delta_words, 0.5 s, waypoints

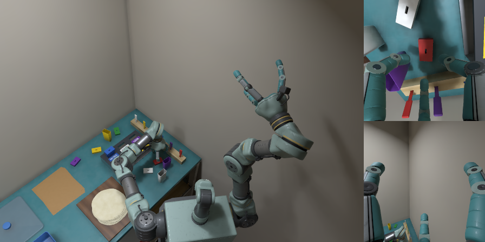R 263 552 654, -36 -18 92, 80 44 40, 142, tips 0 -82 147, 71 41 147, -71 41 147. L -42 1456 948, 7 99 -7, -84 10 53, 58, tips 0 37 147, 32 -19 147, -32 -18 147. Base. Camera 1533, 5 76 64, 100 -7 0

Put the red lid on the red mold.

R left 1i500500500m500500500 L right 2 down 47 ccw 2t500500500i501500500m500500500 B500500500
